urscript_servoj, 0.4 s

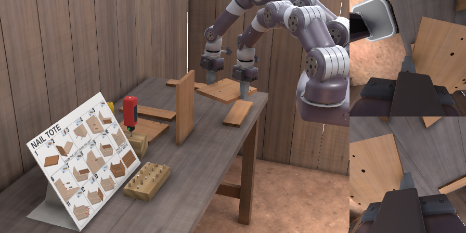R joints 10 57 10 74 0 37 -74, 555 -277 910, 4 -1 -100, 90 -43 4, 0. L joints -50 52 31 50 1 49 114, 387 -199 909, -3 2 -100, 90 -43 -3, 0. Torso joints 781. Base. Camera -1 1610 1663, 32 -85 -42, -93 -36 0
servoj([0.1728, 0.9879, 0.1783, 1.2856, -0.0055, 0.6495, -1.2999]) # right
rq_move(255) # right
servoj([-0.8679, 0.9005, 0.5329, 0.8735, 0.0126, 0.8606, 1.9881]) # left
rq_move(255) # left
set_torso([0.781])
set_base([0.000, 0.000, 0.0000])

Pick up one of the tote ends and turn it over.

servoj([0.1728, 0.9889, 0.1808, 1.2931, 0.0048, 0.6733, -1.3074]) # right
servoj([-0.8655, 0.8971, 0.5296, 0.8659, 0.0017, 0.8400, 1.9916]) # left
set_base([-0.013, 0.009, 0.0015])
